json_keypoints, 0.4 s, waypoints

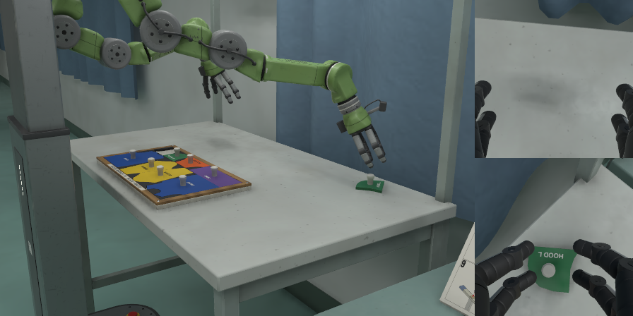R 683 -462 89, 34 -32 -88, -69 -73 0, 40, tips 18 -28 147, 18 28 147, -18 28 146, -18 -28 146. L 564 200 188, 38 3 -93, 8 -100 0, 126, tips 18 74 147, 18 -74 146, -18 -74 147, -18 75 146. Base. Camera -347 -1484 491, 48 83 -27, 86 -50 -2
{"right": {"points": [641.6, -423.1, 195.2, 703.4, -439.9, 89.3, 662.2, -483.6, 89.2], "thumb": [18.4, -27.7, 147.0], "index": [18.4, 28.4, 146.8], "middle": [-18.4, 28.4, 146.4], "ring": [-18.4, -27.9, 146.4]}, "left": {"points": [519.1, 196.2, 299.1, 570.0, 126.7, 188.1, 558.5, 272.4, 187.8], "thumb": [18.4, 73.9, 146.9], "index": [18.4, -74.2, 146.3], "middle": [-18.4, -73.8, 146.6], "ring": [-18.4, 74.8, 146.2]}, "base": [0.0, 0.0, 0.000]}

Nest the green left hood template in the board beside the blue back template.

{"right": {"points": [644.5, -422.7, 188.8, 705.8, -439.7, 82.9, 665.2, -482.7, 82.8], "thumb": [18.4, -26.3, 147.0], "index": [18.4, 26.9, 146.8], "middle": [-18.4, 27.5, 146.4], "ring": [-18.4, -26.9, 146.4]}, "left": {"points": [520.4, 195.6, 298.6, 571.2, 126.1, 187.5, 559.7, 271.8, 187.2], "thumb": [18.4, 74.5, 147.1], "index": [18.4, -74.6, 146.5], "middle": [-18.4, -73.9, 146.5], "ring": [-18.4, 74.5, 146.3]}}
